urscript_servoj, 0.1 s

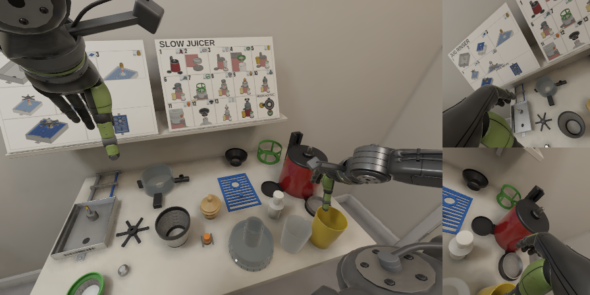R joints 51 126 -73 135 58 -47 73, 252 -511 175, -4 3 -100, 76 -65 -5, 96, tips 15 -9 124, 21 102 125, 4 103 125, -13 104 121, -28 102 104. L joints 127 14 -84 95 91 -96 81, 426 -24 455, 0 0 -100, -100 0 0, 96, tips 15 12 123, 21 -106 124, 4 -106 125, -13 -107 122, -28 -104 102. Torso joints 414. Base. Head -32 36. Camera 95 -49 620, 69 -43 -58, -53 -85 0
servoj([0.8915, 2.2064, -1.2807, 2.3497, 1.0140, -0.8177, 1.2725]) # right
rq_move(0) # right
set_thumb([0.015, -0.009, 0.124]) # right
set_index([0.021, 0.102, 0.125]) # right
set_middle([0.004, 0.103, 0.125]) # right
set_ring([-0.013, 0.104, 0.121]) # right
set_little([-0.028, 0.102, 0.104]) # right
servoj([2.2246, 0.2468, -1.4623, 1.6521, 1.5898, -1.6807, 1.4086]) # left
rq_move(0) # left
set_thumb([0.015, 0.012, 0.123]) # left
set_index([0.021, -0.106, 0.124]) # left
set_middle([0.004, -0.106, 0.125]) # left
set_ring([-0.013, -0.107, 0.122]) # left
set_little([-0.028, -0.104, 0.102]) # left
set_torso([0.414])
set_base([0.000, 0.000, 0.0000])
set_head([-0.5553, 0.6209])

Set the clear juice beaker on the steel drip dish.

servoj([0.8745, 2.2426, -1.3045, 2.3455, 1.0726, -0.6718, 1.0811]) # right
set_index([0.021, 0.103, 0.125]) # right
servoj([2.2242, 0.2469, -1.4626, 1.6532, 1.5893, -1.6802, 1.4095]) # left
set_base([0.000, 0.000, -0.0001])
set_head([-0.5554, 0.6236])
